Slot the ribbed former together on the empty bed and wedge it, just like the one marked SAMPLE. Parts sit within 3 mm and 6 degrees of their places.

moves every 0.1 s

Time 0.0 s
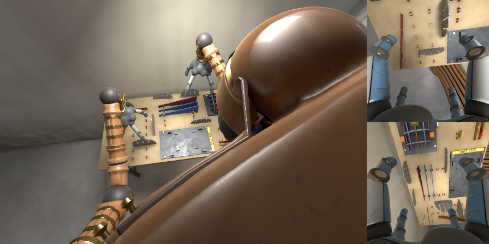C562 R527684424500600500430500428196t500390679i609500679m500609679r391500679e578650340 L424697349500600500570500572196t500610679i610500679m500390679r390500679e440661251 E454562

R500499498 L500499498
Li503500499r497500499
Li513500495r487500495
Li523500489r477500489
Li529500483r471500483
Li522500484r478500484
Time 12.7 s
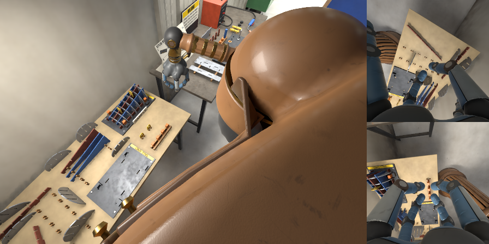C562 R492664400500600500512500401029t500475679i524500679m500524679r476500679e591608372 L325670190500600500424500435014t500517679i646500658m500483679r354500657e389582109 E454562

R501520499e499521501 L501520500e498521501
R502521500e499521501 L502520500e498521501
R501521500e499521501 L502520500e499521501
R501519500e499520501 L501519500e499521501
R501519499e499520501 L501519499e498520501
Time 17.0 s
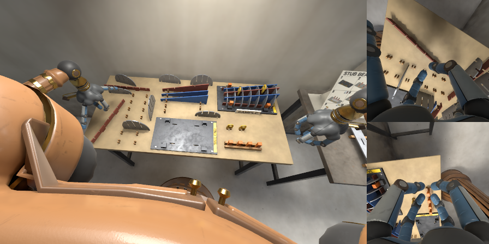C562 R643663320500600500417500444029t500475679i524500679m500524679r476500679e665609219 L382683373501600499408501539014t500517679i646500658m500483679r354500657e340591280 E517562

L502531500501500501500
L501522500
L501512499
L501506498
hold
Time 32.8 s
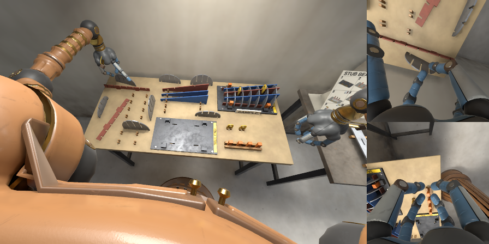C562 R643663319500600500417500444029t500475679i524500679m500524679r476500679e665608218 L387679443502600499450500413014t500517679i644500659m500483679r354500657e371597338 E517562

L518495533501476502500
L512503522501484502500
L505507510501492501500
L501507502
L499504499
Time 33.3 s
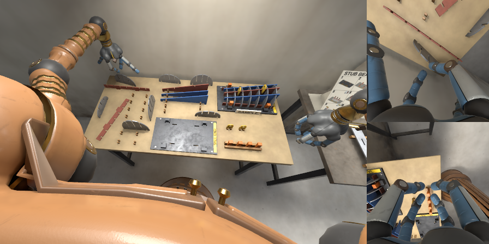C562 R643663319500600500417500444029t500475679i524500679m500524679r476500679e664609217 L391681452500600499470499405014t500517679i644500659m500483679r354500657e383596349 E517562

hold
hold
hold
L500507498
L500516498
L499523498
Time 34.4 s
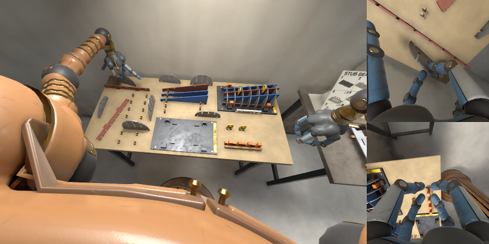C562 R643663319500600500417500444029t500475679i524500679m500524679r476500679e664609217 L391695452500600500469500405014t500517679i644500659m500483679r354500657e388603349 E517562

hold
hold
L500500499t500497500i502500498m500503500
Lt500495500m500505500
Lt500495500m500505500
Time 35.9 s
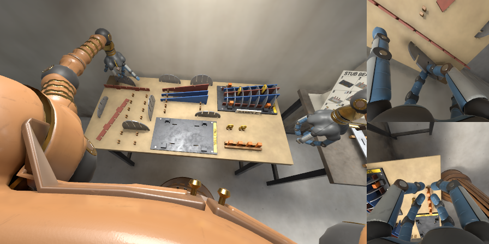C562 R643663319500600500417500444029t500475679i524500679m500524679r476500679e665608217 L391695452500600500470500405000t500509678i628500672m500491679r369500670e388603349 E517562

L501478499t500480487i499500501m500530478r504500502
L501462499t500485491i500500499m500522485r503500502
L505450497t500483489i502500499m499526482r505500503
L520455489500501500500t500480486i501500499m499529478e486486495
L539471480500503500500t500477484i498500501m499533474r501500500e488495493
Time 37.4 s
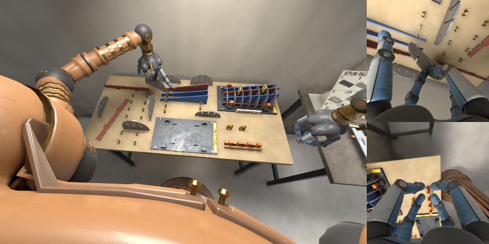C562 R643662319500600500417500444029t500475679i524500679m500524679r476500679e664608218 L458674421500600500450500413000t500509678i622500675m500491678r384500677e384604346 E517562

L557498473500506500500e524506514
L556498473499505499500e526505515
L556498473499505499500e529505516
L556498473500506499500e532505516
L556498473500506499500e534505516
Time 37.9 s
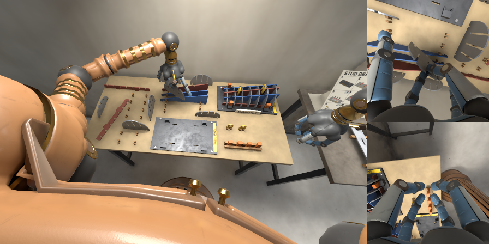C562 R643663319500600500417500444029t500475679i524500679m500524679r476500679e664608218 L489674407500600500441500419000t500509678i622500675m500491678r384500677e397607353 E517562

L556498473500505499500e537504516
L555498474500505500500e539503516
L555498474500506500500e542502515
L555498473500506499500e543502513
L555497473500505499500e545501512
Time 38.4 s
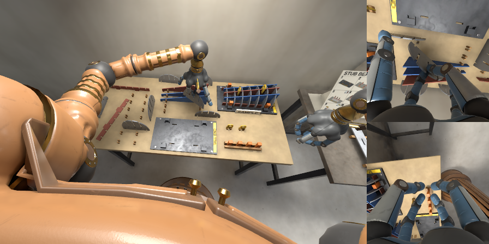C562 R643663319500600500417500444029t500475679i524500679m500524679r476500679e664608218 L520674393499600500433500426000t500509678i622500675m500491678r384500677e418609361 E517562

L555498473500505499500e547501511
L555498474500505499500e549500509
L555498474500506499500e550499506
L555497473500506499500e552498504
L554497473500505499500e553497502
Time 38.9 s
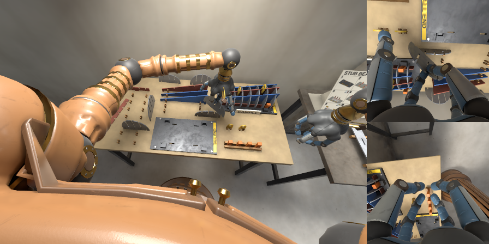C562 R643663319500600500417500444029t500475679i524500679m500524679r476500679e664608218 L551674379499600500426499433000t500509678i622500675m500491678r384500677e445608366 E517562

L554497474500505499500e553496499
L554498474500505499500e554495496
L555498473501506499500e555494493
L555497473501506499500e556493490
L554497473500505499500e556492487
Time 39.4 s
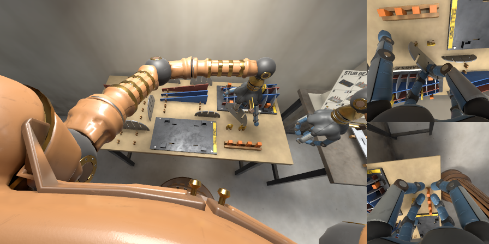C562 R642663319500600500417500444029t500475679i524500679m500524679r476500679e663608218 L579674366499600500420499440000t500509678i622500675m500491678r384500677e475605363 E517562

L554498474500505499500e556491483
L555497474501505498500e556490480
L555497474501506498500e556488476
L554498474501506499500e557488471
L554498474501505499500e556486466
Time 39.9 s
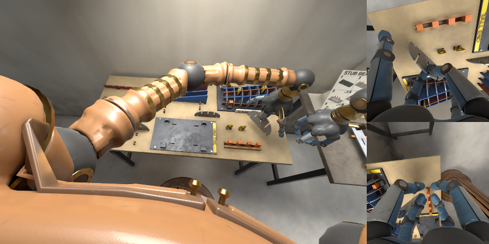C562 R642663319500600500417500444029t500475679i524500679m500524679r476500679e663608218 L613674351499600500414499449000t500509678i622500675m500491678r384500677e506599351 E517562

L551502475501505498500
L538516482501504498500
L524529488
Rr491509503 L512532494501500501500
Rr488506504 L504528497
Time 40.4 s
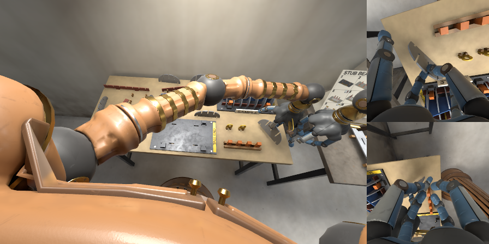C562 R642662319498600501416499445029t500475679i524500679m500524679r483497676e663609217 L628688344502600498411501455000t500509678i622500675m500491678r384500677e522601336 E517562

Rr486507505 L500518498
Rr488505504 L498509498
Rr491504503
L497498500
Rr496501501
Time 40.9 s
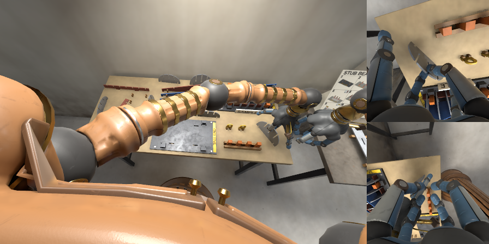C562 R642663319499600500417500444029t500475679i524500679m500524679r472503680e663608218 L628693344501600500411501454000t500509678i622500675m500491678r384500677e525603332 E517562

Rr497500501
Rr498499501
Rr499499501 L498499500501499500500
Rr500499500 L498501500
Rr501499500 L497502500501500499500
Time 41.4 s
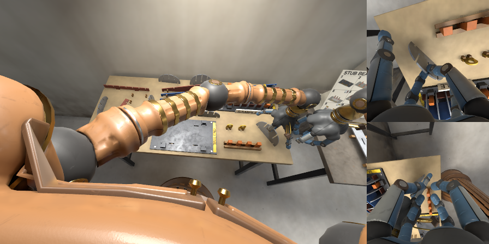C562 R642663319500600500417500444029t500475679i524500679m500524679r472501680e663608218 L628694344501600500411501454000t500509678i622500675m500491678r384500677e524603332 E517562

Rr503499499 L496501500
Rr504499499 L496501501
Rr503499499 L497501501
L498501500
L498501499
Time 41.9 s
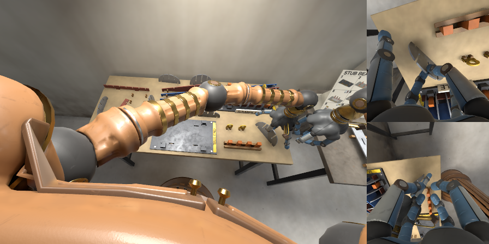C562 R642663319500600500417500444029t500475679i524500679m500524679r475500679e663608218 L628696345502600500411502454000t500509678i622500675m500491678r384500677e524604332 E517562

L498500499e504497496
L497501499e504497497
L498502499
L498503499
hold
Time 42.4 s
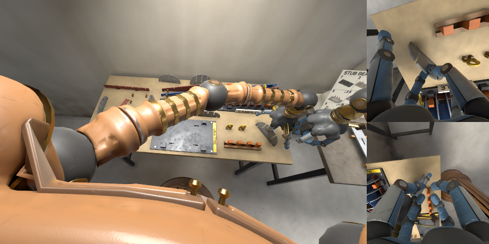C562 R642662319500600500417500444029t500475679i524500679m500524679r475500679e663608219 L628696345502600500411502454000t500508678i622500675m500491678r384500677e524604333 E517562

L498498499
hold
hold
hold
hold
hold
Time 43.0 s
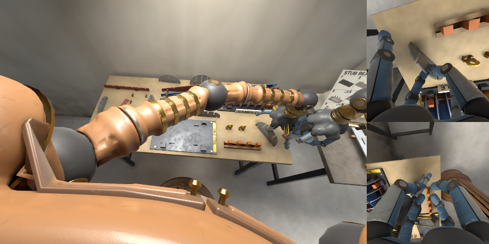C562 R642662319500600500417500444029t500475679i524500679m500524679r475500679e663608219 L628696345502600500411502454000t500508678i622500675m500491678r384500677e524604333 E517562

Lt500474481i506500497m500538469
L498499499t500487492i503500498m500520487
Lt500501500i499500501m500501500
Li496500503m500499500
L498500499t500501499i498500501m500499499
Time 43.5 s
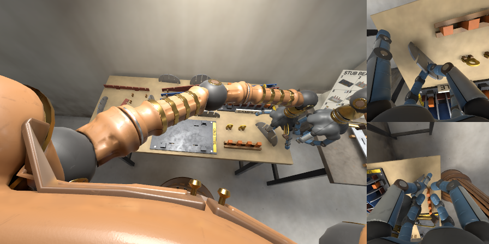C562 R642662319500600500417500444029t500475679i524500679m500524679r475500679e663608219 L628696345502600500411502454002t500511679i623500675m500489679r384500677e524604333 E517562

Lt500501499m500498499
Lt500503500i503500498m500497500r496500498
Lt500506501i509500495m500494500r484500492
Li516500490r483500491
Lt500502500i521500486r484500490
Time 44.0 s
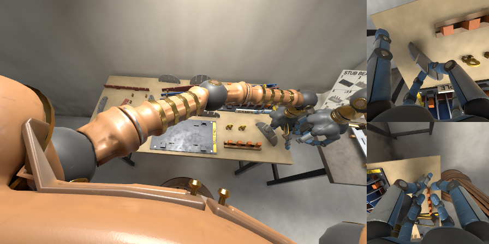C562 R642662319500600500417500444029t500475679i524500679m500524679r475500679e663608219 L628696345502600500411502454014t500517679i629500671m500484678r369500669e524604333 E517562

Li514500490r487500490
Lr488500490
Li505500496
Li505500495r495500496
Li505500495
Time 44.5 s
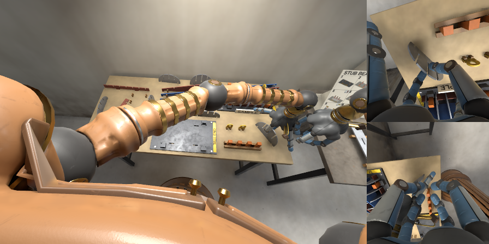C562 R642662319500600500417500444029t500475679i524500679m500524679r475500679e663608219 L628696345502600500411502454014t500516678i640500662m500483679r354500658e524604333 E517562

Li505500496
Li508500493
Li505500496
Li503500497
hold
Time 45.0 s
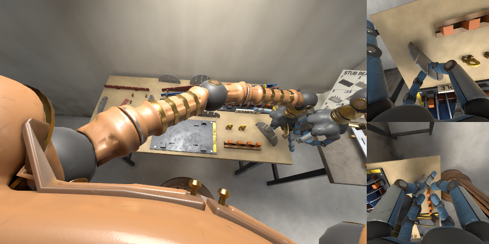C562 R642662319500600500417500444029t500475679i524500679m500524679r475500679e663608219 L628696345502600500411502454014t500516678i645500658m500483679r354500658e524604333 E517562

L496498500
hold
hold
hold
L498498499
L497498499
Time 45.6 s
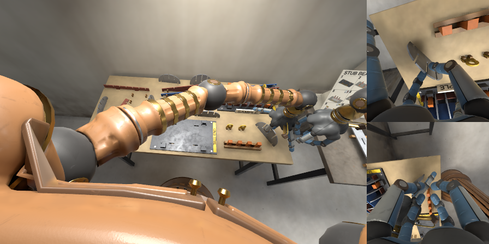C562 R642662319500600500417500444029t500475679i524500679m500524679r475500679e663608219 L627696345502600500411502454014t500516678i646500658m500483679r354500658e523604333 E517562

L497497499
L498496499
L498489500
L497481500
L491472502500499500500
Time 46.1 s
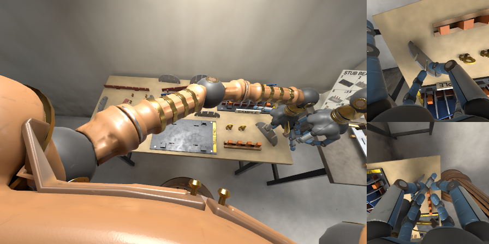C562 R642662319500600500417500444029t500475679i524500679m500524679r475500679e663608219 L627691345502600501411502454014t500516678i646500658m500483679r354500658e522603336 E517562

L481468506499497500500
L464478513499495500500e468500529
Rr496501501 L448492520499494500500e453508534
Rr498500500 L439501524499493500500e446513532
L439502524499492501500e446513525
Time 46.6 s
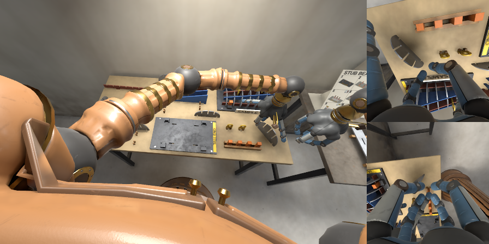C562 R642662319499600500417500444029t500475679i524500679m500524679r476500679e663608219 L609683352503600501415503447014t500516678i646500658m500483679r354500658e499605353 E517562

Rr501500500 L440502523499492501500e448512520
Rr501500500 L440502522499493501500e448512517
L439502523499493502500e447510514
L439502523499493502500e448510510
L439501524499493501500e448509507
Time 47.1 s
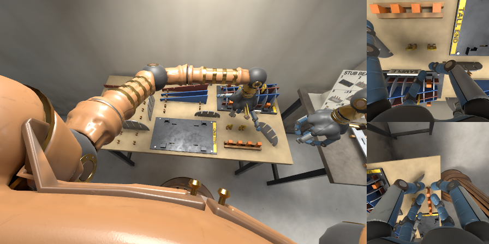C562 R642662319500600500417500444029t500475679i524500679m500524679r476500679e663608218 L577684365503600501423503436014t500516678i646500658m500483679r354500658e467612362 E517562

L439502524499492501500e448507504
L439502524499492501500e449506501
L439502523499493501500e450505498
L440502523499493501500e451504496
L440502524500492501500e452502494
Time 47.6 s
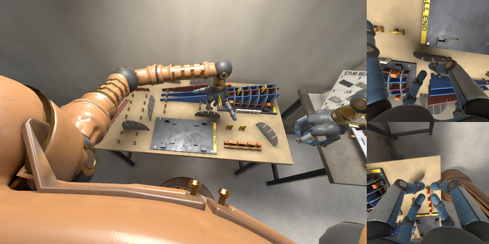C562 R643663319500600500417500444029t500475679i524500679m500524679r476500679e664608218 L542685379503600500434502425014t500516678i646500658m500483679r354500658e437616362 E517562

L440502523500492501500e454502492
L440501523499493501500e455500490
L440501523499493501500e457499489
L440501523500493501500e459498487
L440501523500492501500e462498486
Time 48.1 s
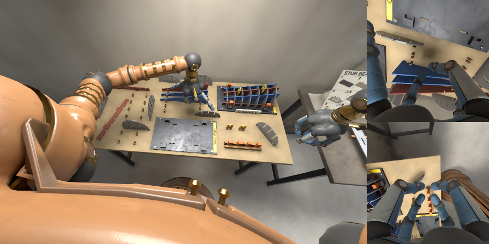C562 R643662319500600500417500444029t500475679i524500679m500524679r476500679e664608218 L510686392502600500445502416014t500516678i646500658m500483679r354500658e410616355 E517562

L441501523500492501500e464497486
L441501523500493501500e467497485
L441501523500493501500e469495485
L440501523500493501500e471494485
L440501523500493501500e474495486
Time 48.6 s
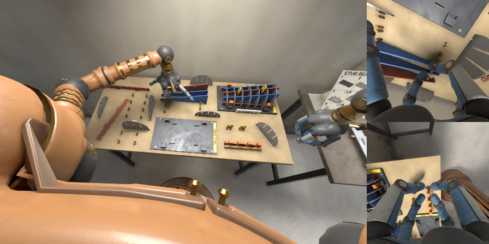C562 R643663319500600500417500444029t500475679i524500679m500524679r476500679e664608218 L478687405502600500457501410014t500516678i646500658m500483679r354500658e390614345 E517562

L441501523500492500500e476494486
L441501523500492500500e479494487
L441501523500493501500e482494489
L441501523500493501500e485493491
L441500523500492501500e487492493
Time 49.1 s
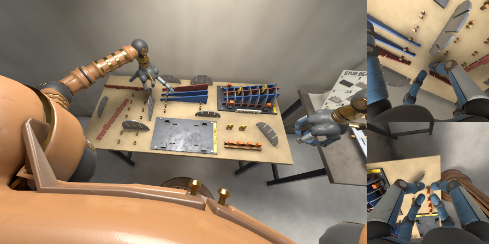C562 R643662319500600500417500444029t500475679i524500679m500524679r476500679e664608218 L446688418501600500470500404014t500516678i646500658m500483679r354500658e378611337 E517562

L441500523500492501500e489492494
L442501522501493501500e491493496
L442501523501493501500e493493497
L442501522501493501500e496492501
L447501521501493500500e499492504
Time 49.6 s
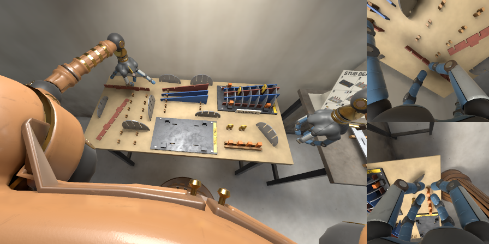C562 R643662319500600500417500444029t500475679i524500679m500524679r476500679e665608218 L417689430501600499483500401014t500516678i646500658m500483679r354500658e373607335 E517562

L460505515501495500500
L475511509501497501500
L489512504
L498508500
L501504498
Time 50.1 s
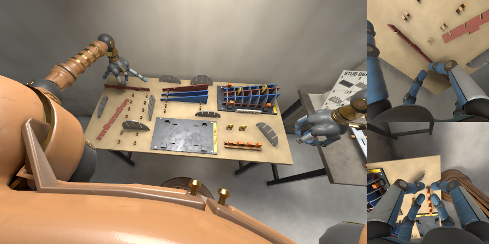C562 R643662319500600500417500444029t500475679i524500679m500524679r476500679e665608218 L401693436501600500489500401014t500516678i646500658m500483679r354500658e374607335 E517562

hold
hold
hold
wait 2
L502499499
hold
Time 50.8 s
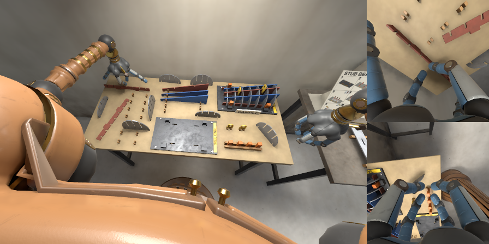C562 R643662319500600500417500444029t500475679i524500679m500524679r476500679e665608218 L401694436501600500489500401014t500516678i646500658m500483679r354500658e374608335 E517562

hold
L501499499
hold
hold
L500505499
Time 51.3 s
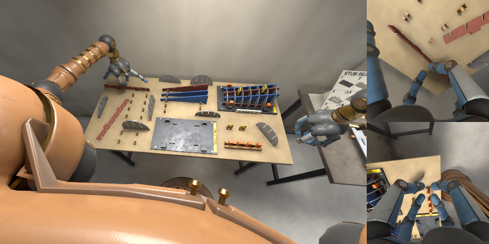C562 R643662319500600500417500444029t500475679i524500679m500524679r476500679e665608218 L402694436501600500489500401014t500516678i646500658m500483679r354500658e374608335 E517562

L500513499
L501522498499500501500
L501526498e512508507
L501522498e509507504
L500514499e506505501
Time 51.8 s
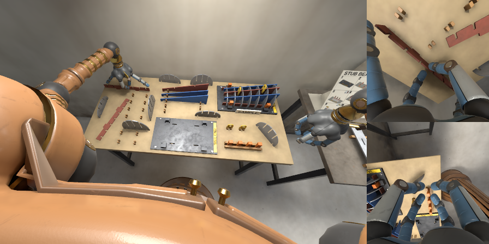C562 R643662319500600500417500444029t500475679i524500679m500524679r476500679e665608218 L402705436500600499489499401014t500516678i646500658m500483679r354500658e378612337 E517562

L500507499
L500502499
hold
hold
Lt500496500m500505500
L500500499
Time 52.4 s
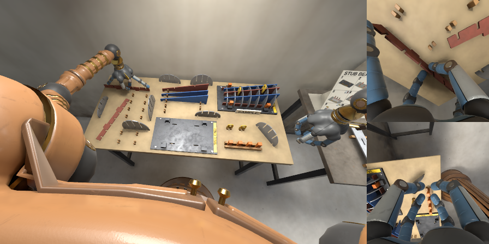C562 R643662319500600500417500444029t500475679i524500679m500524679r476500679e665608218 L402707436500600499489499401012t500515678i646500658m500484679r354500658e379612337 E517562

Lt500496500m500505500
Lt500496500m500505500
Lt500496500m500505500
Lt500496500m500506499
Lt500491494i497500502m500516490r502500502
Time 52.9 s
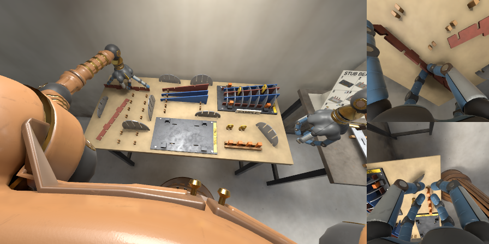C562 R643662319500600500417500444029t500475679i524500679m500524679r476500679e665608218 L402708436500600499489499401002t500510679i646500658m500489680r354500658e379612337 E517562

Lt500481486i492500506m500530477r506500505
Lt500473478i492500506m500540464r508500507
Li492500506m500538467r508500506
L500497499t500473480m500538467r508500506
L500495499i492500506
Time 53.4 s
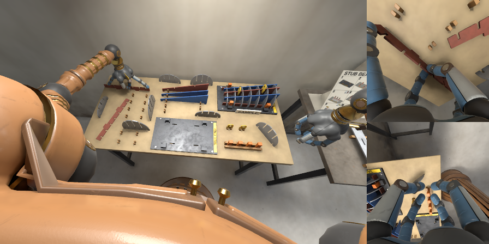C562 R643662319500600500417500444029t500475679i524500679m500524679r476500679e665608218 L402708436500600499489499401000t500509678i642500661m500491678r358500661e379613337 E517562

L500488499r508500506
L500479499
L500466499
L499452498e489480502
L500443498e487474503
